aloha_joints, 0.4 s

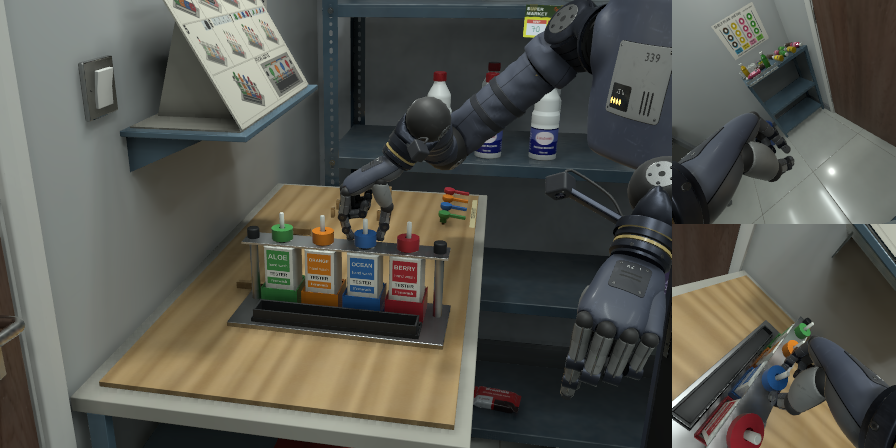R joints 38 28 -48 115 13 -106 69, 519 -153 159, 0 0 -100, 93 -38 0, 22, tips 16 20 125, 15 69 126, 7 45 69, -10 41 63, -21 41 56. L joints 78 81 -94 124 31 -71 107, 499 410 203, 24 -5 -97, -69 -71 -14, 0, tips 15 -37 124, 17 -57 126, 6 -44 74, -10 -40 66, -21 -39 60. Torso joints 782. Base. Camera 915 931 610, -28 -89 -35, -95 31 -1
[1.354, 1.420, -1.648, 2.157, 0.543, -1.245, 1.861, 0.00, 0.015, -0.037, 0.124, 0.017, -0.057, 0.126, 0.006, -0.044, 0.074, -0.010, -0.040, 0.066, -0.021, -0.039, 0.060, 0.657, 0.494, -0.830, 2.014, 0.219, -1.844, 1.202, 0.23, 0.016, 0.020, 0.125, 0.015, 0.069, 0.126, 0.007, 0.045, 0.069, -0.010, 0.041, 0.063, -0.021, 0.041, 0.056, 0.782, 0.000, 0.000, 0.000]

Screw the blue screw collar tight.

[1.354, 1.420, -1.648, 2.157, 0.543, -1.245, 1.861, 0.00, 0.015, -0.037, 0.124, 0.017, -0.057, 0.126, 0.006, -0.044, 0.074, -0.010, -0.040, 0.066, -0.021, -0.039, 0.059, 0.659, 0.493, -0.830, 2.012, 0.219, -1.845, 1.202, 0.21, -0.002, 0.023, 0.125, 0.032, 0.067, 0.126, 0.007, 0.045, 0.069, -0.010, 0.041, 0.063, -0.021, 0.041, 0.056, 0.782, 0.000, 0.000, 0.000]
